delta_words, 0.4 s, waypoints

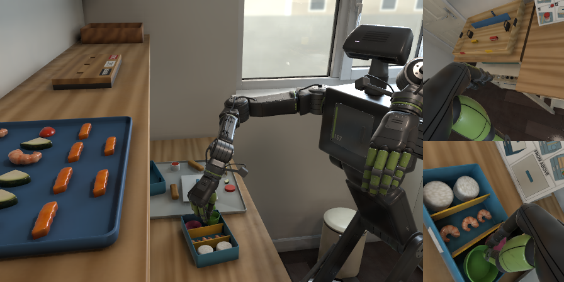R -17 684 954, 4 100 9, -67 9 -74, 0, tips 15 39 124, 17 52 126, 7 45 64, -10 42 57, -22 42 52. L 351 365 658, 1 100 0, 63 0 78, 96, tips 15 12 123, 21 -106 124, 4 -106 125, -13 -107 122, -28 -104 102. Base. Camera 740, 0 40 92, 100 0 0

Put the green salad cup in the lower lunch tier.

R down 23 tipaway 1 tipright 1t502509497i501491497m500500500r500500500l500500500 L right 0 tipaway 0 B500500500
